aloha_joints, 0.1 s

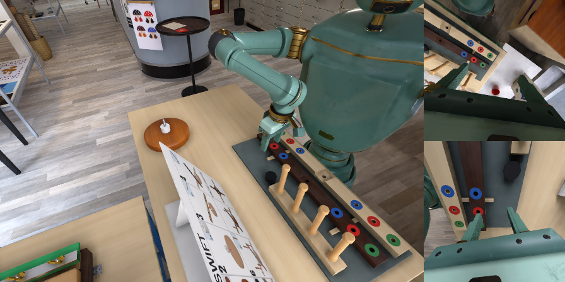R joints 113 25 -101 114 -116 106 -30, 425 -88 99, -2 -12 -99, 99 -10 0, 55. L joints 147 65 -108 112 164 -131 95, 421 326 278, 0 0 -100, 0 100 0, 110. Torso joints 240. Base. Camera 918 186 625, -48 -55 -69, -72 69 -5
[2.572, 1.129, -1.893, 1.956, 2.857, -2.288, 1.663, 1.00, 1.976, 0.431, -1.755, 1.987, -2.027, 1.851, -0.524, 0.50, 0.240, 0.000, 0.000, 0.000]

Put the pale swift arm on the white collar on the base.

[2.571, 1.129, -1.893, 1.956, 2.857, -2.287, 1.663, 1.00, 1.914, 0.300, -1.706, 1.966, -2.043, 1.836, -0.335, 0.50, 0.240, 0.000, 0.000, 0.000]
